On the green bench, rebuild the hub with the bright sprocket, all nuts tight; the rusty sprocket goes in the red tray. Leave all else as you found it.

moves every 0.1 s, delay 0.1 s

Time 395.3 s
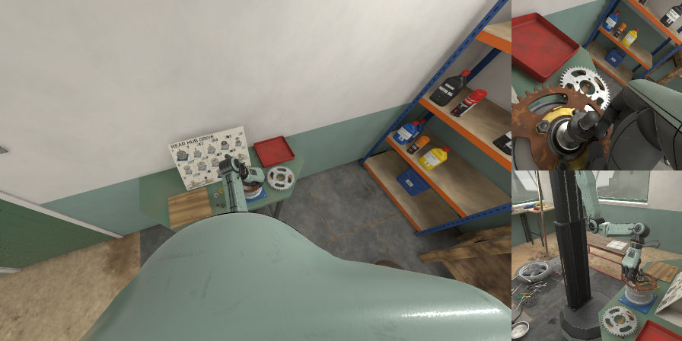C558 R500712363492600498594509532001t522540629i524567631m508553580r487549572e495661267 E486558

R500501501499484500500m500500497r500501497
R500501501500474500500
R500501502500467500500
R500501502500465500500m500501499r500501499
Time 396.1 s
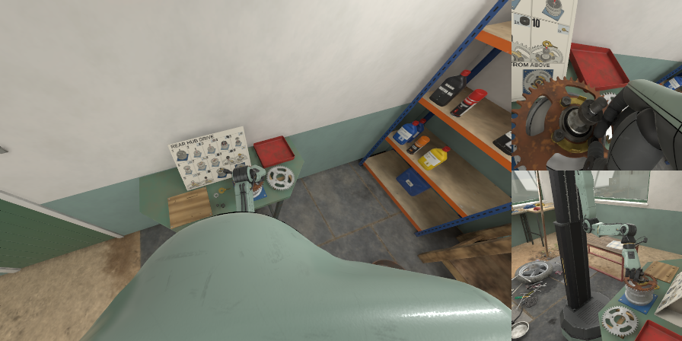C558 R500712364496600492547509588001t522540629i524567631m508554576r487551568e500663255 E486558

hold
R500499500t502515492i503486492
R500498500500502500500t501507497i501494497
R500497499500514500500t500499500i500500499
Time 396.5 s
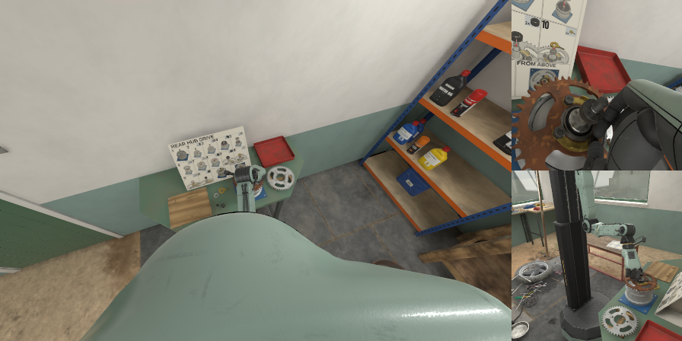C558 R500712364496600492547509588001t522540629i524567631m508554576r487551568e500663254 E486558

R500497499500526499500i500501500
R500497498500532499500t500498500
R499499498500536500500t500497500i499506500m500499504r500499504
R499500499500538500500i499506500m500498508r500499506
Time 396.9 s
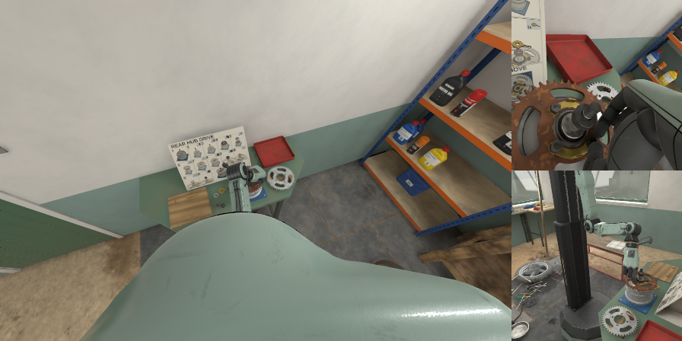C558 R500711363492600495581509558004t522539629i524569631m508554577r487551568e497662261 E486558

R499502499499538500500t500500499m500498509r500499506
R499503499499540500500m500500507r500499506
R499503499499541499500t500501500m500501506r500499506
R499501499499531499500t500501500m500500503r500499505
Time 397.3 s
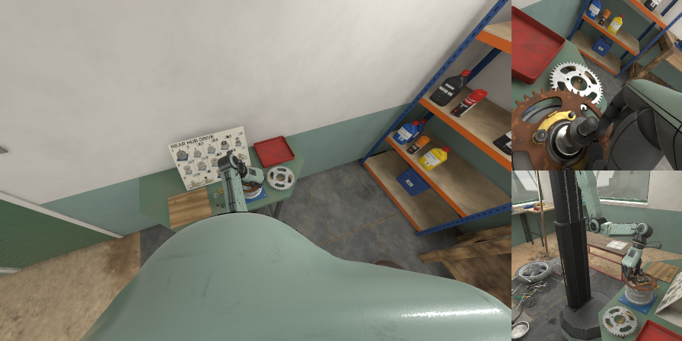C558 R499712363491600500600509501006t522538628i524574631m508552587r487549577e493659274 E486558

R499500499499514500500m500500502
hold
hold
hold
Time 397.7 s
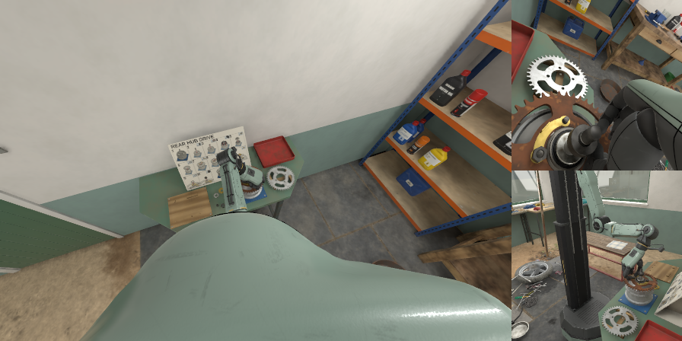C558 R499712363491600501599509489005t522539629i524574631m508552589r487549580e492658278 E486558

hold
R500501501500499500500t500501500i500497499
Rt500504500i501494499
R501500500500498500500t500504500
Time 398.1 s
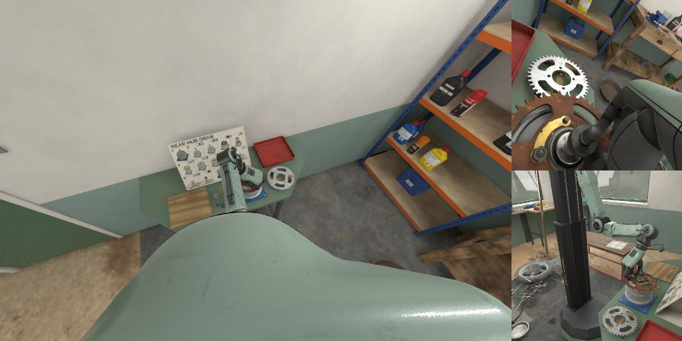C558 R499712363491600501599509490002t522540629i524571630m508552589r487549580e493658277 E486558

R500499500500497500500t500504500i501495500
R501500500500493500500t500499500i500496501
R501500500500486500500t500501498i500499499
R501500500500474500500t501505497i501496497m500500498r500500498
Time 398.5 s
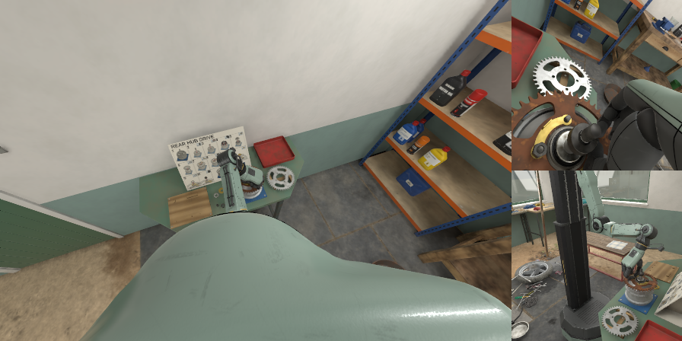C558 R500712363491600499600509502001t522540629i524567631m508552589r487549580e493659275 E486558

R501500501500463500500t501509495i501494495m500500496r500500496
R501500501501461500500t501510496i501493496
R501500501501462500500i501492496m500500496r500500497
R501500502501463500500m500500496r500500497
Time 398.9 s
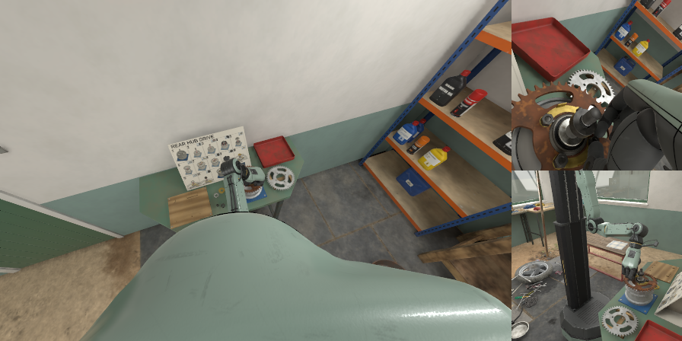C558 R500712363493600495583509555001t522540629i524568630m508552585r487549576e497662262 E486558

R501500502501465501500m500500496r500500497
R501500501500467501500t501510495m500500496r500500497
R501500501501475500500m500500496r500501497
R501500501501488500500
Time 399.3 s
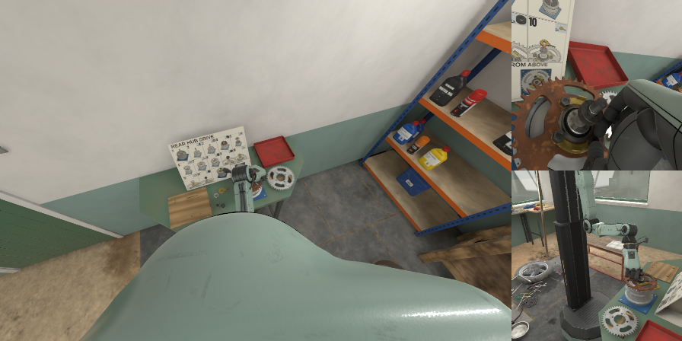C558 R500712364496600492548509587001t522540629i524568630m508553579r487549572e500663255 E486558

Rm500501497r500501497
hold
hold
R501499500t501505498i501496498
R501498500500503500500t500501500i500499500m500499501r500500501
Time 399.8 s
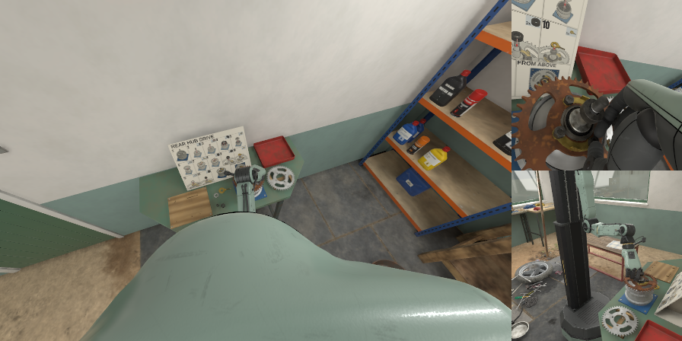C558 R500712364496600492546509589001t522540629i524568631m508554576r487550569e500664254 E486558

R500497500500514500500t500499500i500501500
R500497499500526500500
R500498498500533500500t500498500i500503500m500500502r500500502
R499500499500536500500t500498500i499505500m500500506r500499505
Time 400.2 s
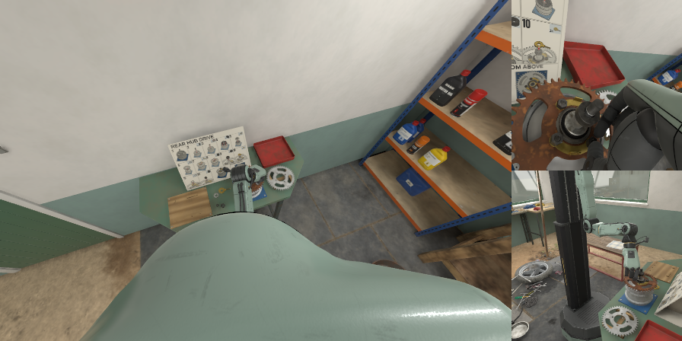C558 R500711364494600494568509573002t522540629i525569631m508553577r487550570e498663258 E486558

R498501499499537500500t500499499m500500507r500499506
R499501499499538500500t500500499m499500507r500499506
R499502499499540500500m499500506r500499505
R498503498499541500500m500499504
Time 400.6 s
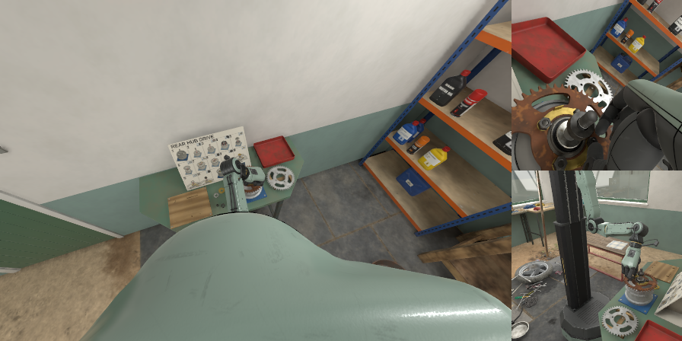C558 R500711363491600499597509525005t522539629i524573631m508552585r487549577e494660271 E486558

R498502499499531500500m500500503r500500502
R499501500499514500500
Rm500501501
hold
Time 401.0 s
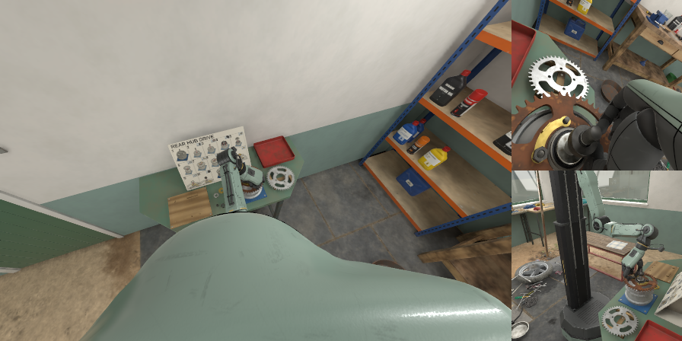C558 R499712363491600501599509489005t522539628i524574631m508552589r487548580e493658277 E486558

hold
hold
Rt500502500i500498500
R500500500500499500500t500505500i501495500
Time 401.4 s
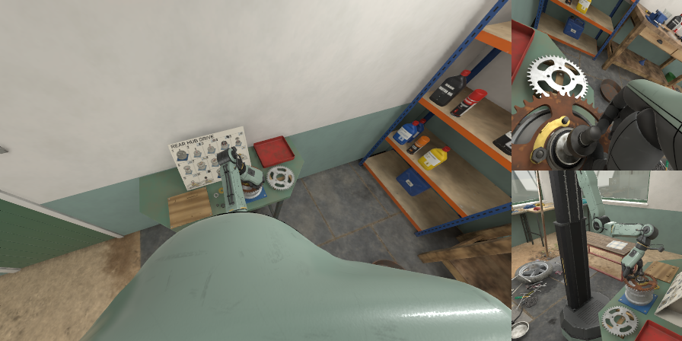C558 R499712363491600501599509489005t522539628i524573631m508552589r487549580e493658278 E486558

R501500500500498500500
R501500500500497500500t500500501i501495500
R501500500500493500500t500498500i500495500
R501500500500486500500t500500499i500499499
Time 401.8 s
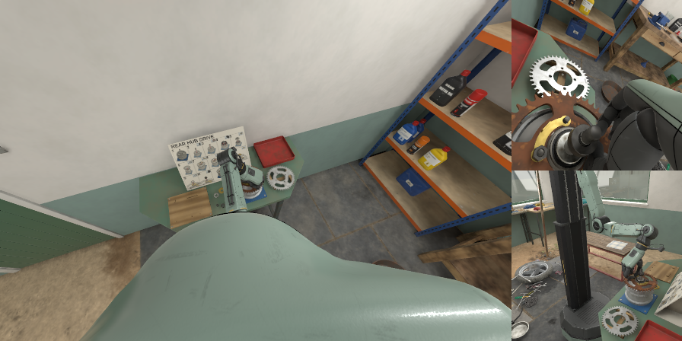C558 R499712363491600500599509493001t522541629i525568631m508552589r487549580e493658276 E486558

R501500500500474500500t500505498i500497498m500500499r500500499
R501500501500463500500t501509496i501495496m500500496r500500496
R501500501501460500500t501511495i501493496
R501500501501462500500t501510495m500500496r500500496
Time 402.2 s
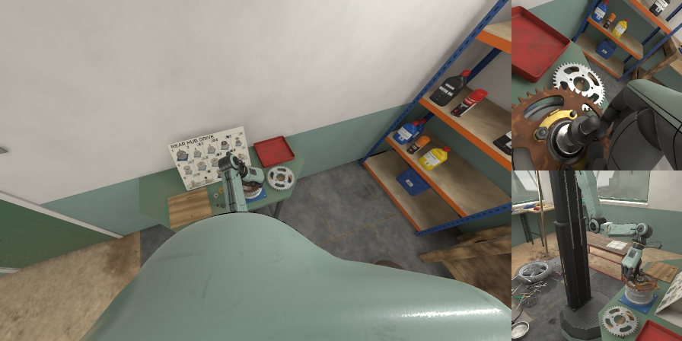C558 R500712363492600496593509536001t522540629i525568630m508553587r487549577e496662265 E486558

R501500501501464500500t501511495i501492496m500500496r500500497
R501500501501465500500m500500496r500500497
R501500501501466500500m500500496r500501497
R501500501500475500500
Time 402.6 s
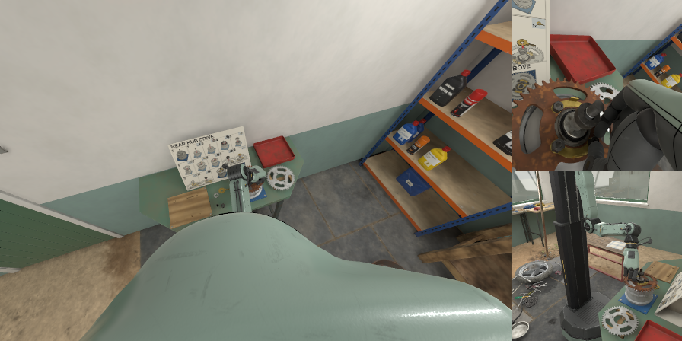C558 R500712364495600493560509580001t522540629i524568631m508553582r487549573e499663256 E486558

R501500501500488500500i502492496m500500496r500501497
hold
Rm500501497r500501497
hold
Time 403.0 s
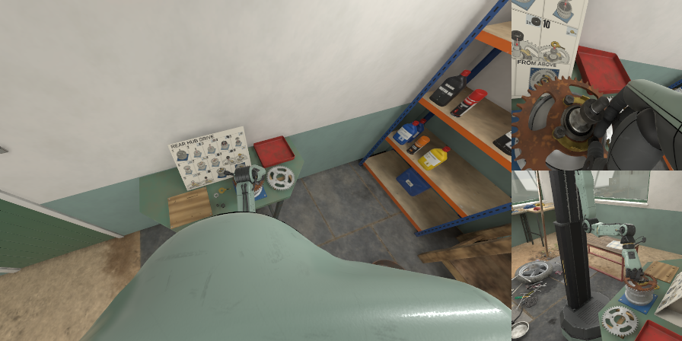C558 R500712364497600492545509589001t522540629i525568631m508553578r487550570e500663255 E486558

Rt500506497i500496498r500500499
R500498500t500500499i499500500m500499501r500499502
R501497500500508500500t500499500i500501500r500499502
R501497499500521501500r500500501
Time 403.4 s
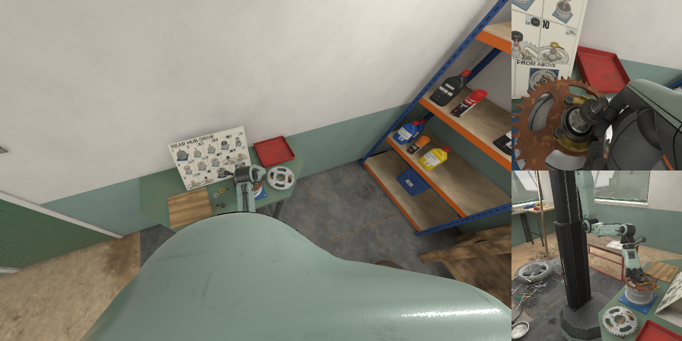C558 R500711364496600492550509586001t522540629i525568631m508553577r487550570e499663255 E486558

R499498498500530501500t500498500i500504500m500500503r500500502
R499499498500534500500t500498500i499505500m500500507r500499505
R499500499500536499500t500499500m500500507r500499507
R499501499499537499500m500500507r500499506
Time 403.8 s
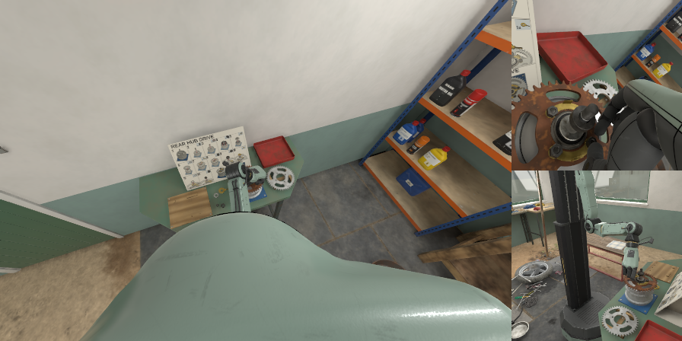C558 R500711363492600496585509552005t522538629i524573631m508552584r487549575e497662262 E486558

R499502499499539500500t500501500m500500505r500500504
R498503499499541500500m500500504r500500503
R498503499499538500500
R499501500499522500500
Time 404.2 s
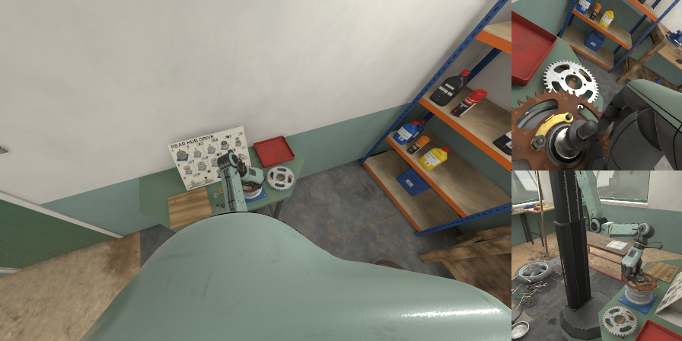C558 R499712363491600501599509495004t522539629i524573631m508552589r487549579e493658276 E486558

R500500500499507500500
hold
R500500499
hold
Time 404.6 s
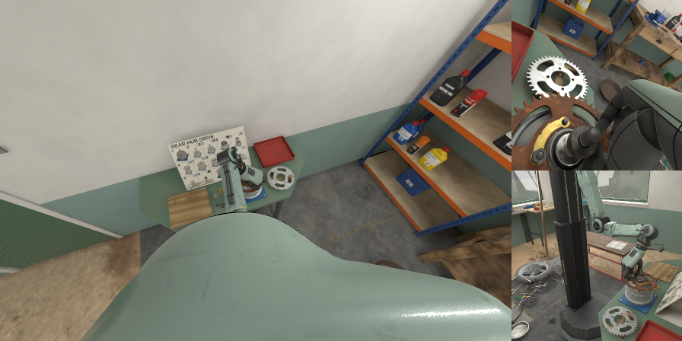C558 R499712363491600501599509489004t522539629i524573631m508552589r487549580e493658278 E486558

hold
Rt500504499i500496500
R500500500500499500500t500505499i500495500
R500500500500498500500i500495500
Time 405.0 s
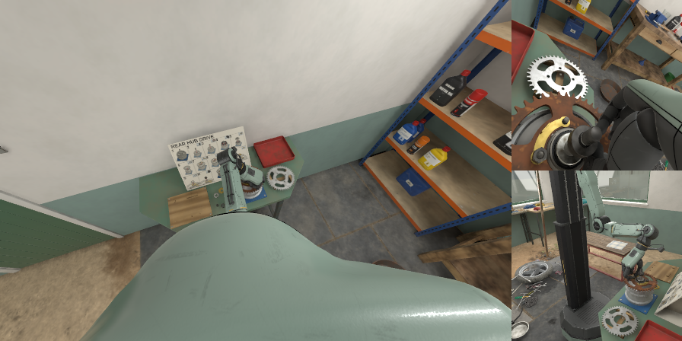C558 R499712363491600501599509489001t522541629i524570631m508552589r487549580e493658278 E486558

R501500499500498500500t500499500i501495500
R501500500500495500500t500501499i500498499
R501501500500489500500t501505497i501496497m500500498r500500498
R501500501500479500500t501509496i501494496m500500496r500500496
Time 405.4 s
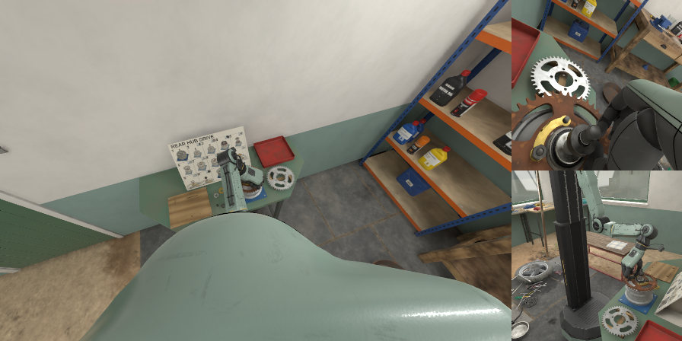C558 R500712363491600500600509499001t522540629i524568631m508552589r487549579e493659275 E486558

R501500501500467500500t501510495i501493496
R501500501501461500500t501511495i502492496m500500496r500500496
R501500501501461500500m500500496r500500497
R501500502500463500500m500500496r500500497
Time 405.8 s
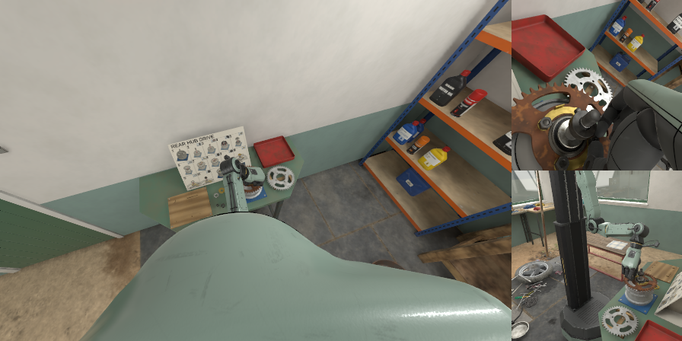C558 R500712363493600495586509551000t523541629i525568631m508552583r487549574e497662263 E486558

R501500502500465500500m500500496r500501497
R501500502501466501500
R501500502501470501500m500500496r500501497
R501500501501483500500
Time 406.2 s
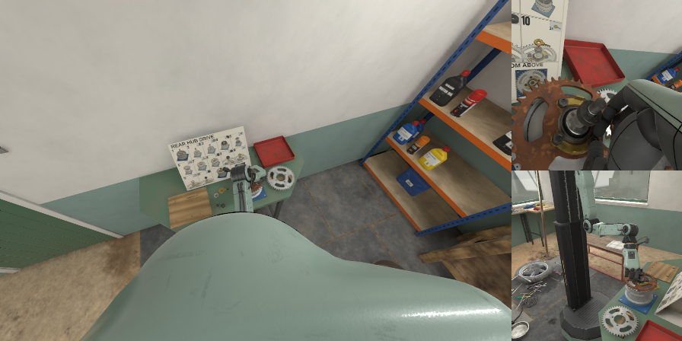C558 R500712364496600492550509586000t523541629i525568631m508552579r487550571e500663255 E486558

Rm500501497r500501497
hold
hold
R500499500t500507497i500494497r500501500
R500497500500502500500t500502499i500498499r500500501
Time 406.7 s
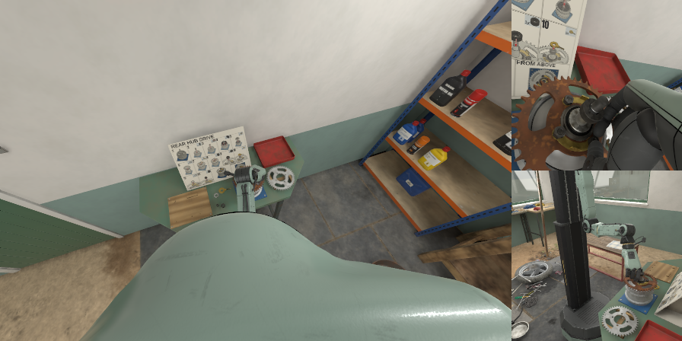C558 R500712364496600493546508588001t523541629i525568631m508553576r487551568e500664254 E486558

R501497500500514500500t500499500i501500500
R500497499500526501500i500501500
R499498499500532500500t500499500i500502500
R499500499499536500500t500497500i499505500m500499506r500498505
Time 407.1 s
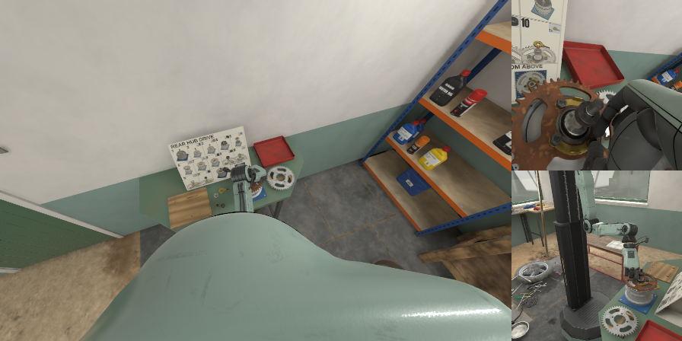C558 R500711364494600494568509573002t523540629i525569631m508553576r487551569e498663259 E486558

R499500499499537500500t500498500m500498509r500498507
R499501499499538500500t500500499i499503500m500499510r500498507
R499502498499540500500m500500507r500500506
R498503498499542500500r500500504
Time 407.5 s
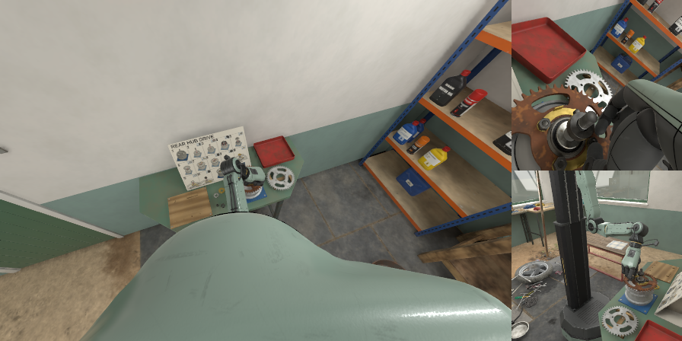C558 R500711363491600498596509525005t522539629i524573631m508552586r487548576e494660270 E486558

R498502499499531499500m500501502
R499501500499514499500
R500500500
hold
